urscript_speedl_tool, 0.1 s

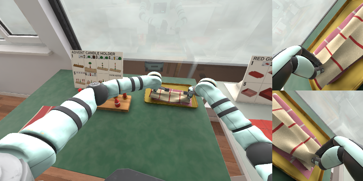R 325 529 425, -1 100 -5, 25 5 97, 0, tips 13 37 102, 14 48 105, 3 47 104. L 113 530 482, -2 100 -5, -25 -6 -97, 0, tips 12 -36 103, 16 -48 105, 4 -46 104. Base. Head 15 38. Camera 587, -3 72 69, 100 4 0

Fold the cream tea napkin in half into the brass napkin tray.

speedl(in_tool([-0.006, 0.002, -0.020, -0.07, 0.02, 0.00]), a=5) # right
rq_move(255) # right
set_thumb([0.000, 0.000, 0.000]) # right
set_index([0.000, 0.000, 0.000]) # right
set_middle([0.000, 0.000, 0.000]) # right
speedl(in_tool([-0.001, -0.001, -0.030, 0.10, 0.05, 0.01]), a=5) # left
rq_move(255) # left
set_thumb([0.000, 0.000, 0.000]) # left
set_index([0.000, 0.000, 0.000]) # left
set_middle([0.000, 0.000, 0.000]) # left
set_base([0.000, 0.000, 0.00])
set_head([0.00, 0.00])
